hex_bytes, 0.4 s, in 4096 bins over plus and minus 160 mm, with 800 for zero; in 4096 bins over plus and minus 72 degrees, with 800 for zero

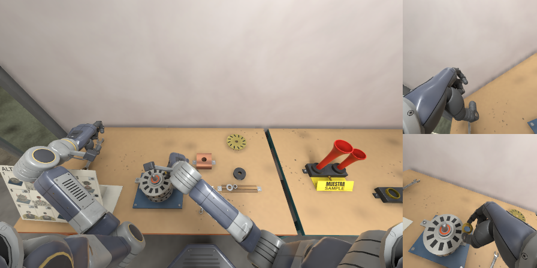R -133 600 308, -39 92 1, 4 1 100, 15, tips 16 25 124, 15 65 126, 7 44 67, -10 42 59, -22 41 53. L -386 495 383, 0 92 39, -1 39 -92, 29, tips 16 -16 107, 16 -78 107, 7 -43 74, -10 -40 66, -22 -39 60. Base. Head 0 50. Camera 810, 0 77 64, 100 0 0

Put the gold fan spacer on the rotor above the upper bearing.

B1C7FA8EB8787F96F5FFF80E8427EC8167C77EA7FA8067DF7FE80C7E57F98117E67FB800802800800800B22800800800800800800800800800800800800800800800800800800800800
